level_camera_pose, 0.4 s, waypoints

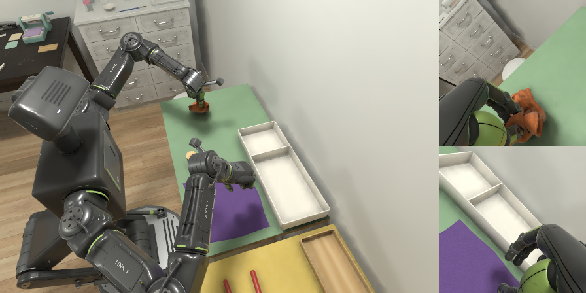R 25 701 438, 0 100 0, 87 0 49, 32, tips 15 23 124, 23 70 125, 6 71 125, -10 40 66, -21 39 60. L -121 764 909, 0 100 0, 12 0 -99, 3, tips 16 -41 124, 25 -59 126, 5 -59 124, -10 -43 56, -22 -42 51. Base. Camera 1619, -3 76 65, 100 5 0
R506675360500600500587500549032t500500500i500500500m500500500r500500500l500500500 L470691477500600500512500401003t500500500i500500500m500500500r500500500l500500500 B500500500

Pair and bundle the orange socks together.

Rl501500500 L467693489500600500526500403000t504468483i495519492m500513494r499501500
